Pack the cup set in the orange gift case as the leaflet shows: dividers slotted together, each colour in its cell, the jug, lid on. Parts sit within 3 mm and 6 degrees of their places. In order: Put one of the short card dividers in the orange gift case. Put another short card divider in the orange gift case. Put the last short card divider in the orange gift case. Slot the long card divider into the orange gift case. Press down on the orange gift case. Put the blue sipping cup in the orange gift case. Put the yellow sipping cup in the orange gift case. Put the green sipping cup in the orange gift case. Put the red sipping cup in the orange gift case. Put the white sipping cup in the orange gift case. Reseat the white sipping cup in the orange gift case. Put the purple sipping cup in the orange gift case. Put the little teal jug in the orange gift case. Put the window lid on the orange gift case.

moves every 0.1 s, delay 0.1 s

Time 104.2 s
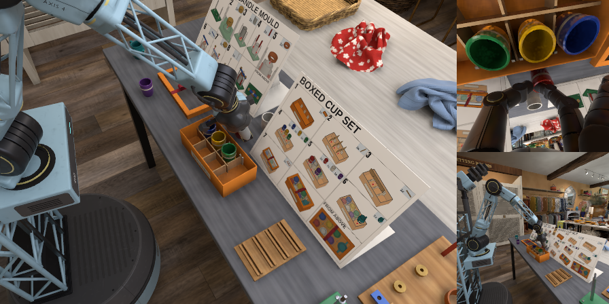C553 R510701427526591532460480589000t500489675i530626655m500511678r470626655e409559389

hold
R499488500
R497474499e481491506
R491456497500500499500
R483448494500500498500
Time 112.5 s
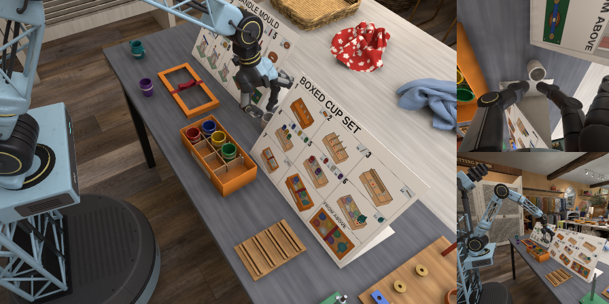C553 R526690437527596494583479552013t500481676i530626655m500517678r470626655e416563403

R499508500500500499500
R498517500
R498523501
R500522501
R500517500
R500512499
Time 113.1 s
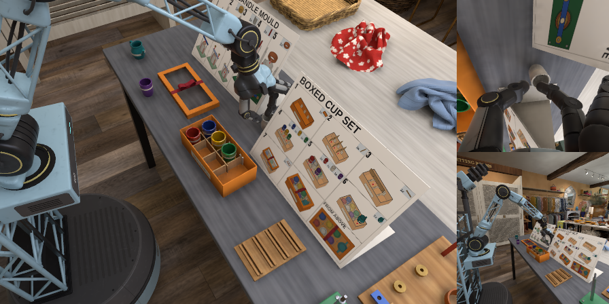C553 R525698437528596494583479552013t500481676i530626655m500517678r470626655e419565405

R500506499
R500502500
hold
hold
hold
Rt500508499m500491499
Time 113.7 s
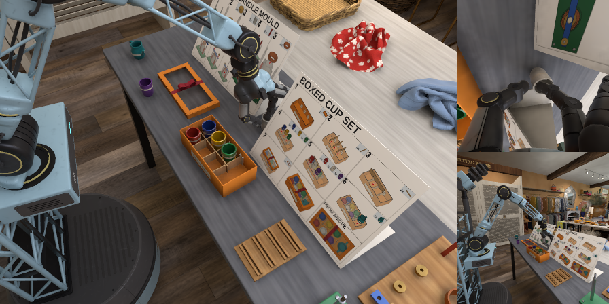C553 R525701437528596494583479552013t500481676i530626655m500517678r470626655e420566405

hold
Rm500493499
Rt500504500
Rt500506499m500495499
Rt500507499m500492498
